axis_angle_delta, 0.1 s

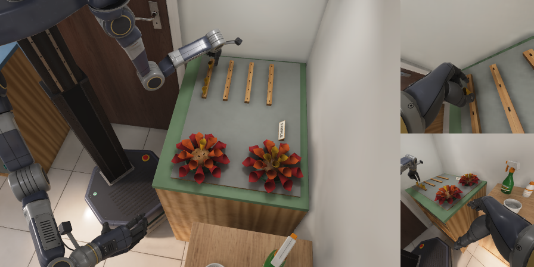R 500 -123 174, -55 42 -72, 52 85 10, 96, tips 15 -12 123, 21 106 124, 4 106 125, -13 107 122, -28 104 102. L 82 637 77, 0 -2 -100, 80 -60 2, 18, tips 14 -24 124, 15 -70 125, 6 -43 74, -10 -40 66, -21 -39 60. Base. Camera 899 -103 1066, -45 34 -83, 65 76 -5

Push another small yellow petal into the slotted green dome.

right position: 0.0 0.0 0.0; rotation: 0.99 0.01 0.16 0.1
left position: -1.0 -0.8 -0.9; rotation: 0.49 0.37 0.79 0.6; thumb: 0.0 0.0 0.0; index: 0.0 0.0 0.0; middle: 0.0 0.0 0.0; ring: 0.0 0.0 0.0; little: 0.0 0.0 0.0
base: 0.0 0.0 0.0
